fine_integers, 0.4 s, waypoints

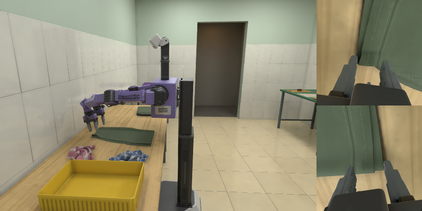R 603 -61 60, -17 6 -98, 98 6 -16, 49. L 596 83 61, -15 -8 -99, -99 -7 15, 41. Base. Camera -112 1480 616, 14 -96 -24, -99 -14 -1
60333,-6085,6035,-20460,-21643,1076,4894,59617,8347,6123,21851,-20308,-850,4057,0,0,0

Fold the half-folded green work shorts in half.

60523,-6245,1859,-20485,-21680,965,4894,59868,8455,1858,21876,-20319,-822,4057,-12,0,0
